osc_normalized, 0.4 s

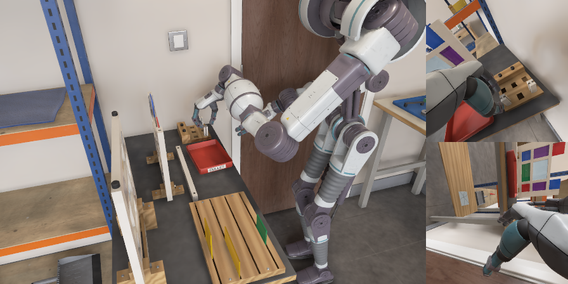R 299 -269 -20, 37 -63 -69, 86 52 -1, 119, tips 21 -14 152, 30 130 154, 6 130 154. L 529 -203 71, 0 -5 -100, -99 -13 0, 32, tips 21 -32 153, 30 -84 155, 6 -84 155. Base. Camera 643 1110 774, -9 -85 -53, -99 13 -4

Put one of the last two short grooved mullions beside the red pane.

[0.000, 0.000, 0.000, 0.000, 0.000, 0.000, -1.00, 0.000, 0.000, 0.000, 0.000, 0.000, 0.000, 0.000, 0.000, 0.000, -0.001, -0.002, -0.133, 0.000, 0.000, 0.000, 0.47, 0.000, 0.000, 0.000, 0.000, 0.000, 0.000, 0.000, 0.000, 0.000, 0.000, 0.000, 0.000]
